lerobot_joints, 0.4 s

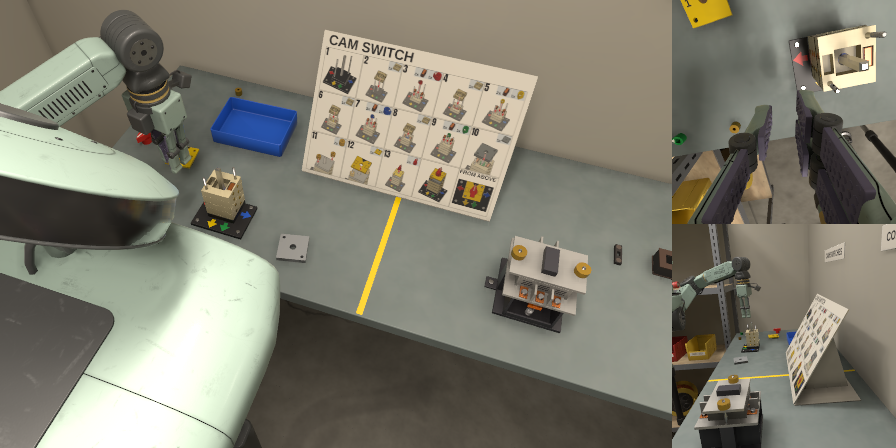R joints -96 106 64 120 62 102 -20, 538 185 167, 2 -1 -100, -19 -98 0, 20. Torso joints 579. Base. Camera -18 -299 885, 57 17 -80, 32 -95 2
{"j1.pos": -96.1, "j2.pos": 106.4, "j3.pos": 63.5, "j4.pos": 120.4, "j5.pos": 61.9, "j6.pos": 101.9, "j7.pos": -20.3, "grip.pos": 16, "t1.pos": 579.4, "forward.pos": 0.0, "left.pos": 0.0, "turn_left.pos": 0.0}

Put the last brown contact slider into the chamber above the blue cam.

{"j1.pos": -102.1, "j2.pos": 104.9, "j3.pos": 74.8, "j4.pos": 112.5, "j5.pos": 70.7, "j6.pos": 99.1, "j7.pos": 12.1, "grip.pos": 16, "t1.pos": 579.5, "forward.pos": 0.0, "left.pos": 0.0, "turn_left.pos": 0.0}
